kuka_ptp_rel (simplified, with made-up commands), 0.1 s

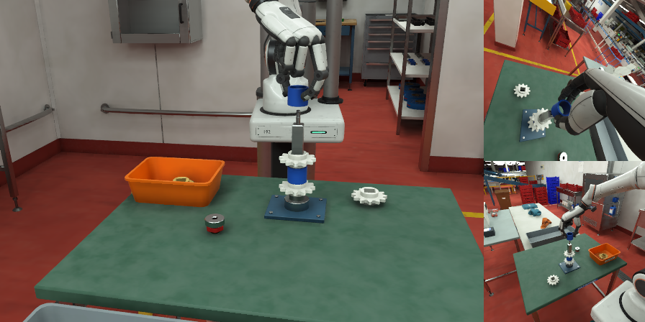R joints 10 1 109 20 69 -101, 557 42 297, 0 0 -100, 58 81 0, 37, tips 21 36 176, 34 93 178, 8 94 177, -14 61 80, -31 59 73. Torso joints 577. Base. Camera 1603 39 517, -93 -11 -35, -11 99 -2

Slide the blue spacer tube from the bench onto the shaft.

PTP_REL {A1 -0.10, A2 0.19, A3 0.47, A4 0.47, A5 -0.69, A6 -0.17}
GRIP(21.9)
